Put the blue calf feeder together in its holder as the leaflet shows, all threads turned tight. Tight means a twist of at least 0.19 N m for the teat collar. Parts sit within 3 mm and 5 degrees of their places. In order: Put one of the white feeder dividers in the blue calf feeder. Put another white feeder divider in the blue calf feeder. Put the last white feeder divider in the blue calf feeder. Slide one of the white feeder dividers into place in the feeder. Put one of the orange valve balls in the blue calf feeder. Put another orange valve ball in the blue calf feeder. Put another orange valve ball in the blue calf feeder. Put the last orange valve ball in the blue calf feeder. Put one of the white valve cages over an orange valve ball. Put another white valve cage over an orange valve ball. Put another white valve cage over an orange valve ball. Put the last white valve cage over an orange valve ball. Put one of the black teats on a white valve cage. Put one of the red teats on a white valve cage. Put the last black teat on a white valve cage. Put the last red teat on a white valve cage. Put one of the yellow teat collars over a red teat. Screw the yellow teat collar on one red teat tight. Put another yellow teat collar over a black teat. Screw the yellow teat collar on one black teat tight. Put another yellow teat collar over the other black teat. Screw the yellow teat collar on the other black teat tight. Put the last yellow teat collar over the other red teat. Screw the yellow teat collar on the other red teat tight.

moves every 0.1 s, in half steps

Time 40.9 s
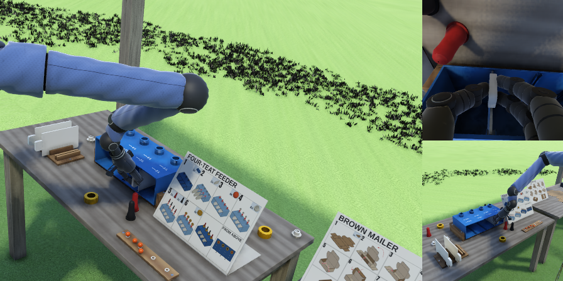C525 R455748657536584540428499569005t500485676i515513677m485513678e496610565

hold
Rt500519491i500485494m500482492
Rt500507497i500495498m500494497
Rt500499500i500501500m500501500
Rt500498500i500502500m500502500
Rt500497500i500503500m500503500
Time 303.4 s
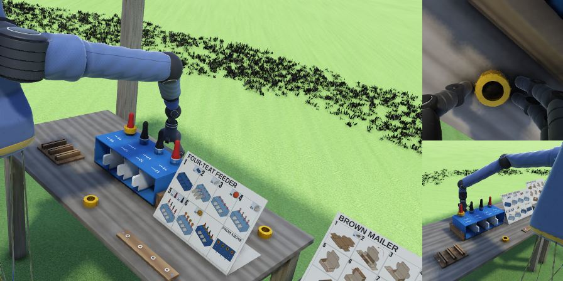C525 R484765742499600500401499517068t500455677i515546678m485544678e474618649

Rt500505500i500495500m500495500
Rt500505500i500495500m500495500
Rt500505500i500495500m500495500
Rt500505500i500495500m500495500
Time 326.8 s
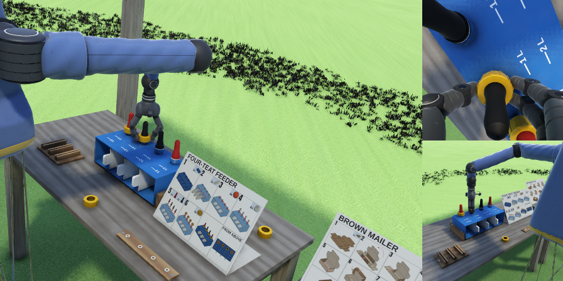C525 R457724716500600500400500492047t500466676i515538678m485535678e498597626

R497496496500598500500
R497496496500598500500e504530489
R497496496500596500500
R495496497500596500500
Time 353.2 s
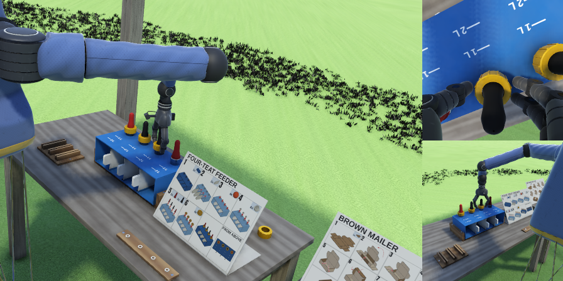C525 R476723697500600500462500592064t500456677i515543678m485543678e510597603

R496496501500402498500
R496496501500402500500e496476513
R498496500500404500500
R498496502500406500500e494474513
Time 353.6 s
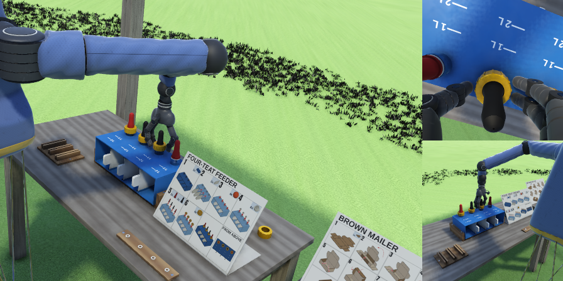C525 R476723697500600500414500550065t500456677i515543678m485543678e509591605

R496498501500404500500
R494496503502402500500
R494498499500402500500e492474514
R496496499500406498500
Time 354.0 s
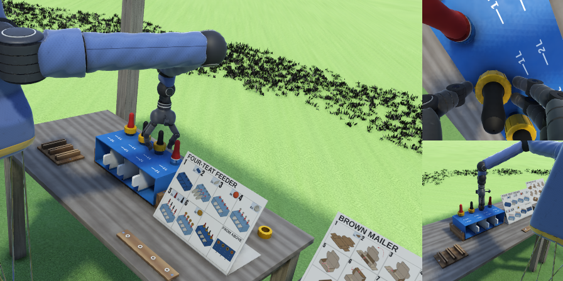C525 R475723697499600500402499479065t500456677i515543678m485543678e508585608

R496496501500404498500e489470518
R496496501500402500500
R494496499500400500500
R494496499500398500500e487472519
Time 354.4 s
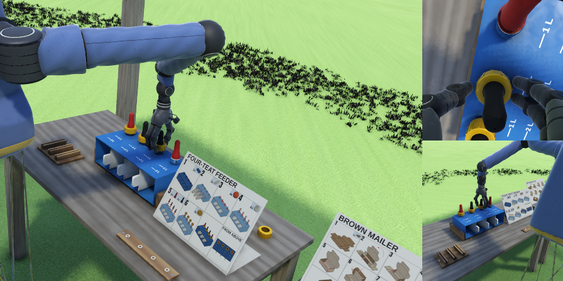C525 R475723697500600500450500413065t500456677i515543678m485543678e505578611

R496498499500400500500
R496496499500398500500e485470519
R495498495500398500500
R495496497502400500500e483464517
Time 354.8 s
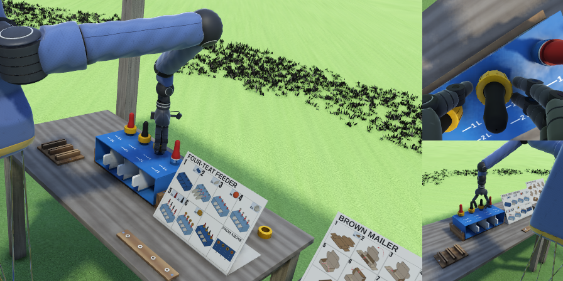C525 R474723697500600500525500403065t500456677i515543678m485543678e502570615

R495496497500398500500
R498494498500398500500
R497498496500398500500
R499498496500400500500e478472524
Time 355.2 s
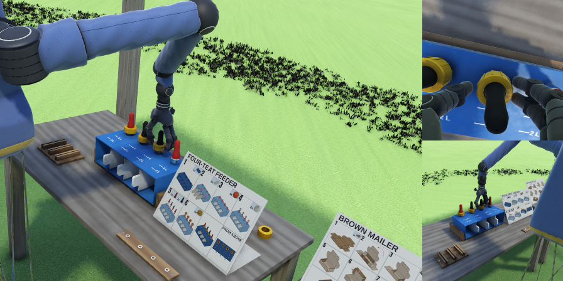C525 R474723697500600500585500448065t500456677i515543678m485543678e498562619

R499498496500402500500
R498494498500414500500e490492512
R497496496500438500500t500502500i500498500m500498500e511520492
R498498498500462500500t500505500i500495500m500495500e520532484
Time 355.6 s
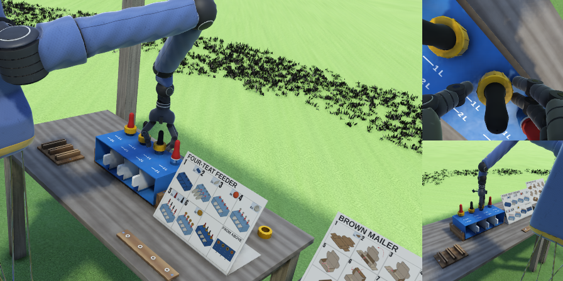C525 R474723696500600500600500502063t500456677i515542678m485542678e496559621

R500500498500482500500e516528487
R498498500t500505500i500495500m500495500
R496496501500498500500t500505500i500495500m500495500
Rt500505500i500495500m500495500
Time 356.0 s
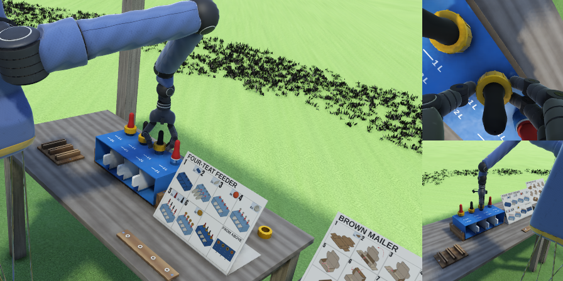C525 R475723696500600500600500508052t500462677i515537678m485537678e498562619

Rt500505500i500499500m500495500
Rt500503499i500497499m500497499
Rt500508498i500492498m500493498
R496496501500514500500t500513496i500488497m500489497e516532487
R496496501500534500500e531558470
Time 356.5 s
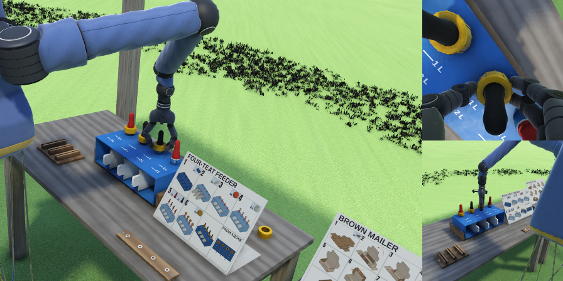C525 R474723696500600500600500504049t500464676i515537678m485536678e499564618

R496496501500560500500t500514497i500487498m500488498e531560468
R496496501500586498500
R496496501500598498500i500488498m500489498
R496496503500602500500
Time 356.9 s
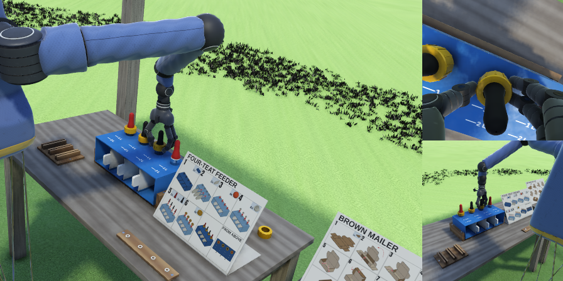C525 R474723697500600500585500448049t500464677i515536678m485535678e504574613

R496496503500600500500
R496496501500600500500e510536488
R496496501500598500500
R496496501500596500500
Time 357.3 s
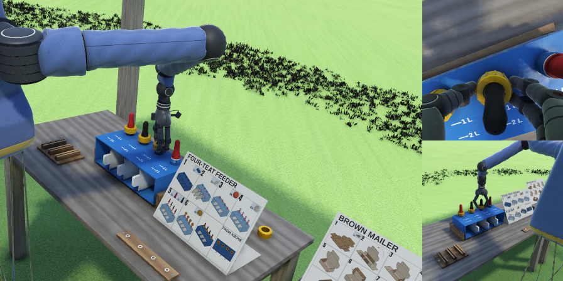C525 R474723697500600500527500404049t500464677i515536678m485535678e507582609

R496496501500598500500e508534488
R498496500500596498500
R498496500500596498500
R496496501500592500500e502516498
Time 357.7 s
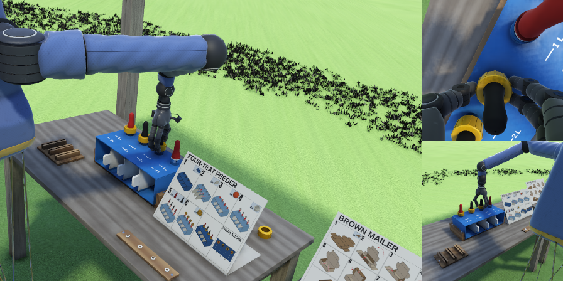C525 R475723697500600500456500410049t500464677i515536678m485535678e509589607

R498496500500588500500
R498496500500588500500e503520495
R498496500500592500500
R498496500500596500500
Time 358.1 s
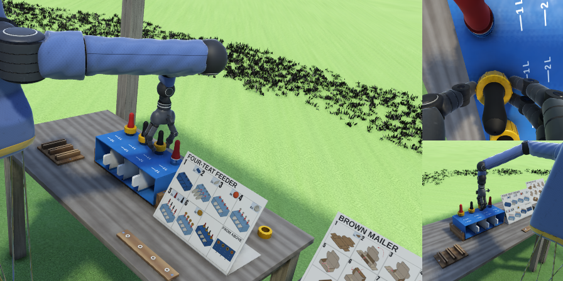C525 R475724697500600500409500458049t500464677i515536678m485535678e509592606

R498496498500598500500e504530489
R498496498500598500500
R498496498500598500500
R498496498500596500500e503524491
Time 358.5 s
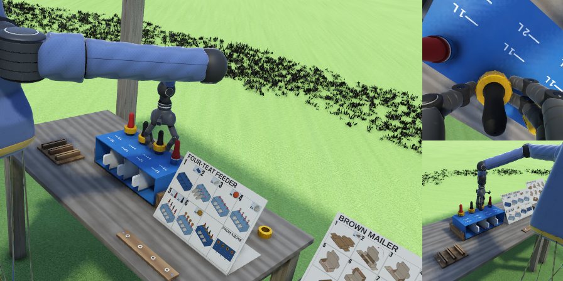C525 R476724697500600500405500531049t500464677i515536678m485535678e510598603

R496496499500596500500
R496496499500596500500
R496496499500598500500e502528489
R496496499500596500500
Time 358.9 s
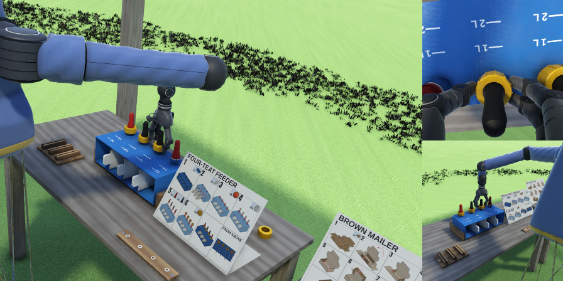C525 R476724697500600500450500586049t500464677i515536678m485535678e511603601

R496496499500596500500e501522494
R496496499500596500500
R496496499500592500500e501514494
R496496499500572500500e500486502
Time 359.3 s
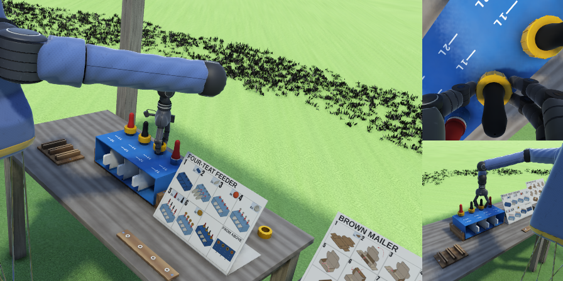C525 R475724696499600500519500598049t500464677i515536678m485535678e511607600

R496496499502548500500t500509498i500493499m500493499e499470508
R496496501502528500500t500502500i500498500m500498500e499470508
R498496500500514500500t500499500i500501500m500501500
Rt500498500i500503500m500503500
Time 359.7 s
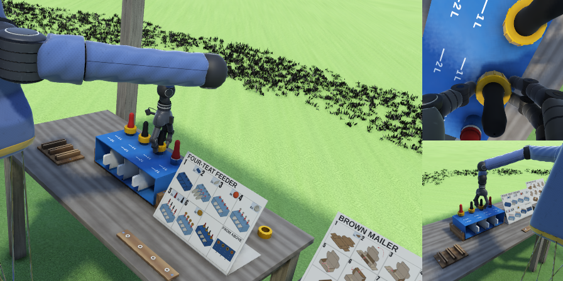C525 R475724696500600500543500590051t500462677i515536679m485535678e511601601

Rt500497500i500504500m500504500
Rt500495500i500505500m500505500
Rt500493500i500505500m500506500
Rt500496500
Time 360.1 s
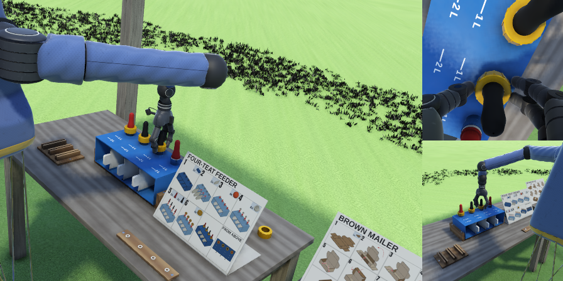C525 R475724696499600500543500590061t500457677i515541678m485540678e511601601

hold
R496496499500494500500
R496498499500478500500e499492504
R498498500500456498500
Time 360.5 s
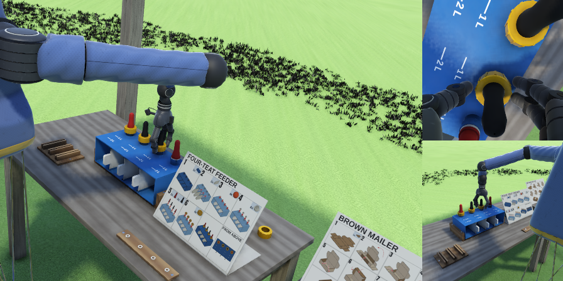C525 R475724696499600500536500593065t500455677i515543678m485543678e511600602

R498496500500430498500
R498496500500412500500e497478507
R498496502500404500500
R498496502500402500500
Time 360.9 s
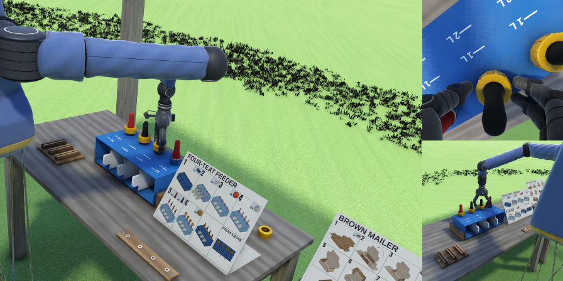C525 R476723697500600500476500597065t500455677i515543678m485543678e510595604

R496498501500402500500e496476513
R498496500500404500500
R498496502500404500500
R496498501500402500500e494474513
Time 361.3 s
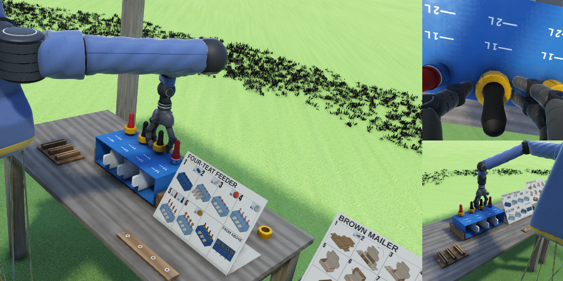C525 R476724697500600500422500563065t500455677i515543678m485543678e509590606

R496496503500402500500
R494496501500404500500
R494498501500404500500e491478516
R496496501502402500500
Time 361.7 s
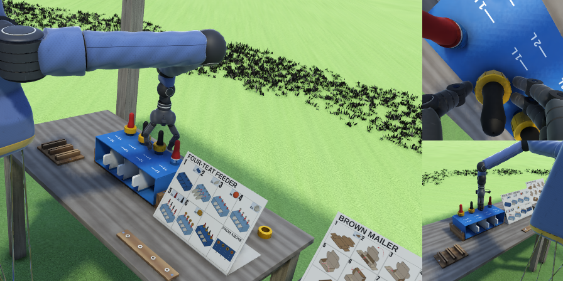C525 R475724697500600499401499485065t500455677i515543678m485543678e507583609

R496496501502400500500e489470516
R496494499500398500500
R494496499500400498500
R494498499500398498500e485472521
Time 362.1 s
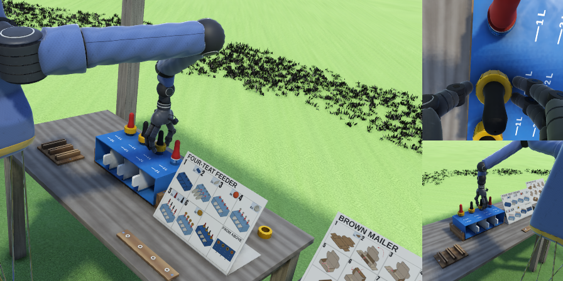C525 R475724697500600500439500420065t500455677i515543678m485543678e505576613

R496496499500400500500
R495496497500398500500e483466519
R495498497500398500500
R496496499500398500500
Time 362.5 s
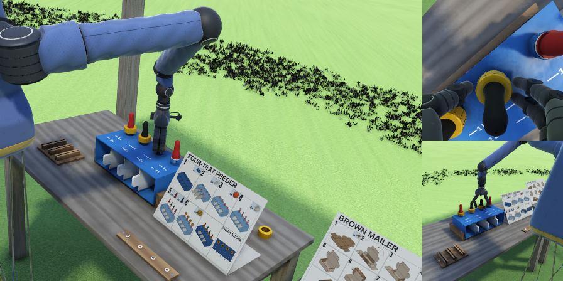C525 R474724697500600500513500401065t500455677i515543678m485543678e501568617

R497496496500402500500e481468520
R497498496500402500500
R498496498500398500500
R497496496500398500500e477470522
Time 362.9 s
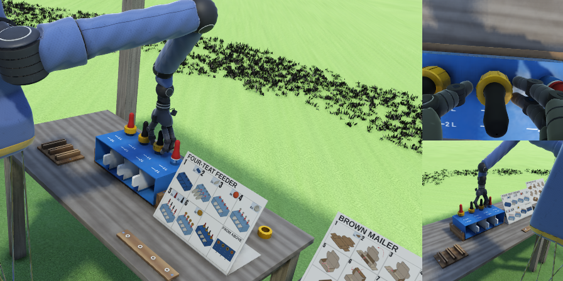C525 R474724697500600500578500437065t500455677i515543678m485543678e496560621

R497496496500402500500
R497496496500414500500e486488515
R498496498500434500500e507514495
R500498498500456500500t500506500i500494500m500495500e521530482
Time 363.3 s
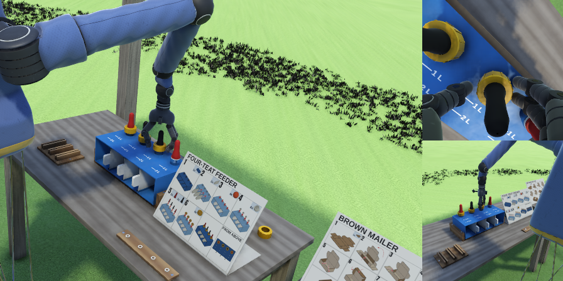C525 R474723696500600500600500496065t500455677i515543678m485543678e494557623

R500498498500476500500e520530484
R498496498500490500500t500506500m500495500
R496498499t500506500i500494500m500494500
Rt500506500i500494500m500494500
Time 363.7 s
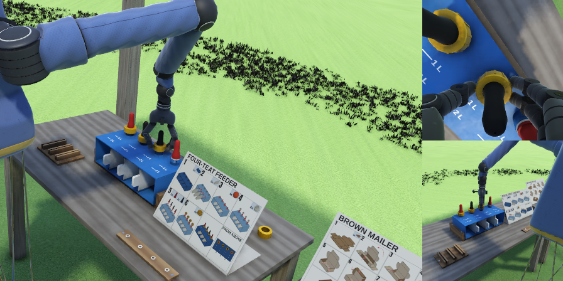C525 R475724696500600500600500507053t500462677i515537679m485538678e496559621

Rt500502499i500499499m500494499
Rt500504499i500496499m500497499
Rt500509497i500492498m500493498
R496496501500508500500t500514496i500488497m500490497e512522490
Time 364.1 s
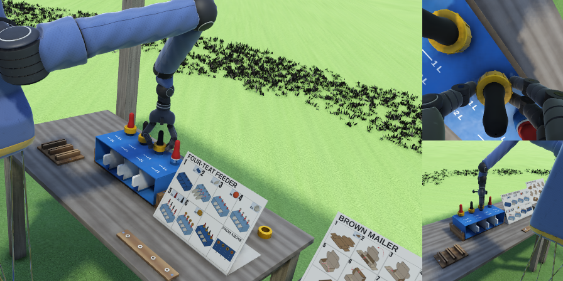C525 R475724696500600500600500507050t500463677i515537678m485536678e496560621

R496496501500526500500t500515496i500487497m500489497e526546477
R496496501500552500500
R496496501500578500500m500489498
R496496501500596500500
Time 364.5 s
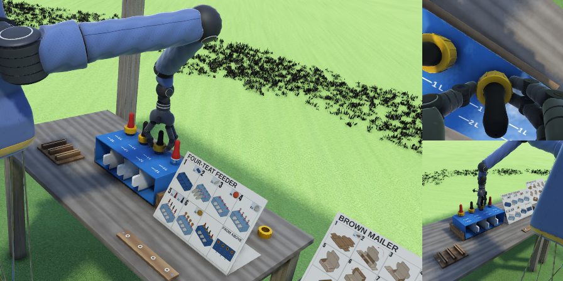C525 R474724696500600500592500462049t500464676i515536678m485535678e501567617

R496496503500602500500
R496496503500602500500
R496496503502602500500e514540485
R496496503500602500500
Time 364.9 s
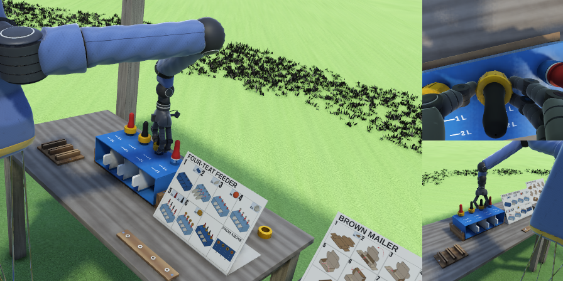C525 R474724697500600500540500408049t500464676i515536678m485535678e505576612

R496496501500600500500
R498496500500602500500e508536490
R498496500500600500500
R498496500500600500500
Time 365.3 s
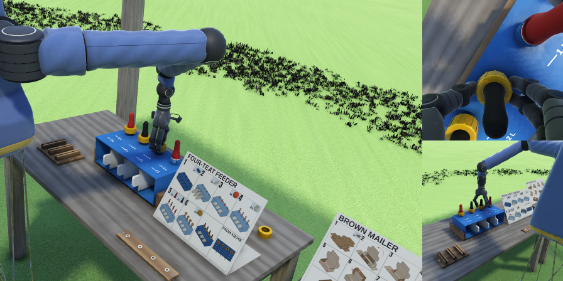C525 R475724697500600500465500406049t500464676i515536678m485535678e507583609

R498496500500596498500
R498496500500598500500
R498496500500598500500e507526491
R498496500500598500500
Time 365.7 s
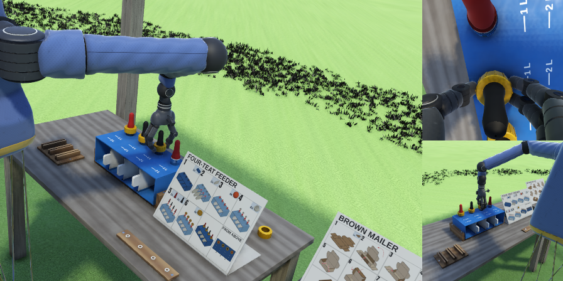C525 R475724697500600500411500454048t500464676i515536678m485535678e509590606

R498496500500596500500
R498496498500598500500e505530491
R498496498500598500500
R496496499500596500500
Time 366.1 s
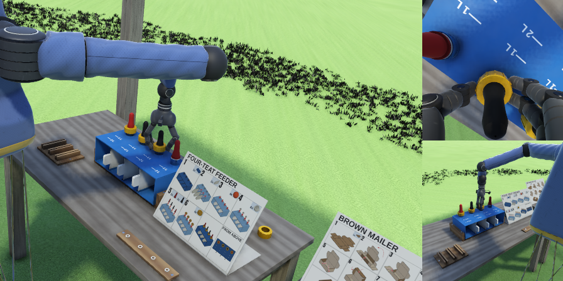C525 R476724697500600500403500526048t500464676i515536678m485535678e510596604

R496496499500598500500e503530491
R496496499500596500500
R496496499500596500500
R496496499500596500500e501526494
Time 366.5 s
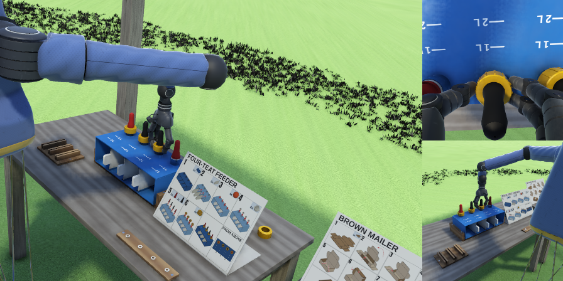C525 R476724697500600500446500584048t500464676i515536678m485535678e511602602

R496496499500596500500
R496496499500596500500e501522494
R496496499500598500500
R496496499500588500500e500512498
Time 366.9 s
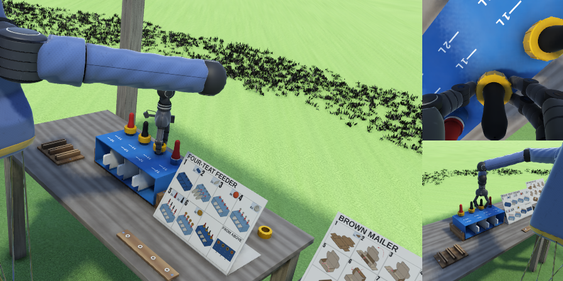C525 R475725696500600500515500599048t500464676i515536678m485535678e511607600

R496496499500566500500e499482506
R496496501500544500500t500508498i500494499m500495499e499468508
R496496501500526500500t500501500i500499500m500499500
R496496501500512500500t500499500i500501500m500501500
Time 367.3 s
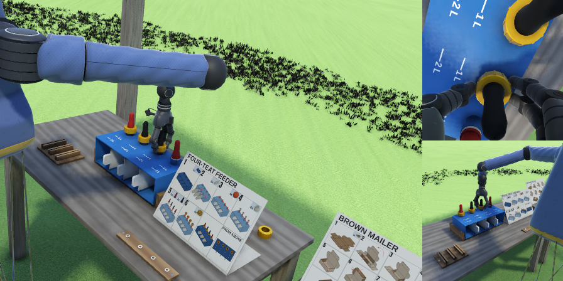C525 R475724696500600500543500590050t500462677i515536678m485535678e511602601

Rt500498500i500503500m500503500
Rt500497500i500504500m500504500
Rt500494500i500507500m500507500
Rt500494500i500505500
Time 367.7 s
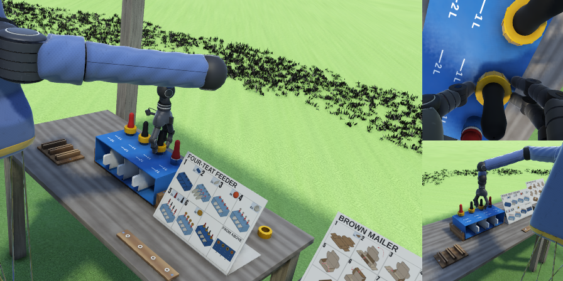C525 R475724696500600500544500590060t500458677i515541678m485540678e511603601

R498496498t500496500
R498496498500498500500t500499500
R498496498500482500500
R498498498500462500500
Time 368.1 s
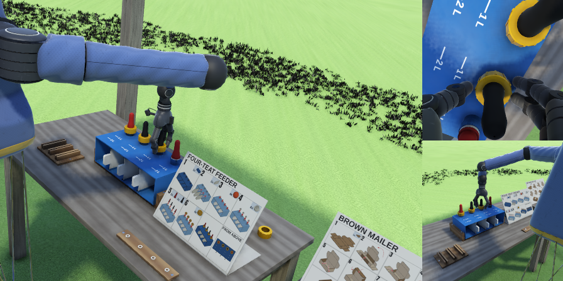C525 R475724696500600500535500594065t500455677i515543678m485543678e511602601

R498498500500436500500e497484509
R498498500500414500500
R498494502502404500500
R498496502502402500500e497476509
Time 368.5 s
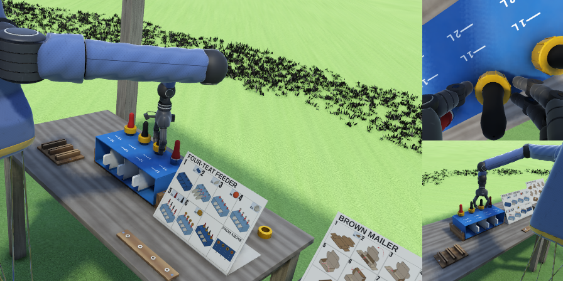C525 R476724697499600500472500596065t500455677i515543678m485543678e510598602

R498496500500404498500
R496496503500406498500
R496496503500404500500
R498496502500404500500e493470516
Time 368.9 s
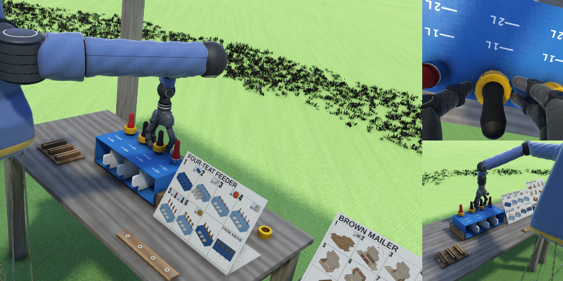C525 R476724697500600500415500552065t500455677i515543678m485543678e509593605

R496496501500404500500
R494496501500404500500
R494500499500402500500e492476514
R496496501500402500500
